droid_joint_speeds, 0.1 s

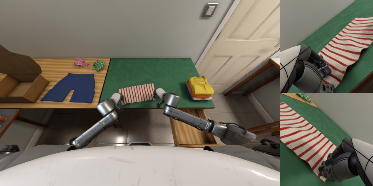R joints 16 40 -57 113 -3 -54 55, 535 -134 817, 16 6 -98, 92 35 17, 0, tips 19 51 134, 26 57 137, 8 51 135, -11 51 131. L joints 0 30 -43 119 -9 -61 48, 490 153 819, 16 -8 -98, -97 16 -17, 24, tips 16 -32 134, 25 -72 135, 6 -72 135, -11 -72 131. Torso joints 811. Base. Head 0 56. Camera 123 -1 1498, 56 0 -83, 0 -100 0

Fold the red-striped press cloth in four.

[0.00, 0.00, 0.00, 0.00, 0.00, 0.00, 0.00, 1.00, 0.000, 0.000, 0.000, 0.000, 0.000, 0.000, 0.000, 0.000, 0.000, 0.000, 0.000, 0.000, 0.00, 0.01, 0.01, 0.00, 0.01, 0.00, 0.00, 0.69, 0.000, 0.000, 0.000, 0.000, 0.000, 0.000, 0.000, 0.000, 0.000, 0.000, 0.000, 0.000, 0.000, 0.000, 0.000, 0.00, 0.00, 0.00]
